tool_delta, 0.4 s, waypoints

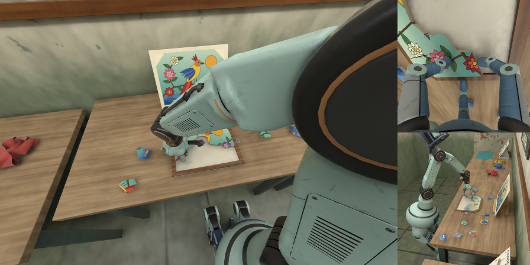R -86 532 273, -3 98 19, -52 15 -84, 56, tips 0 -36 146, 32 18 146, -30 17 146. Base. Head -10 55. Camera 561, 0 82 57, 100 0 0

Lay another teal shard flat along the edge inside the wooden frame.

R493491480500501503501t500500500i498500500m500501500 E500500
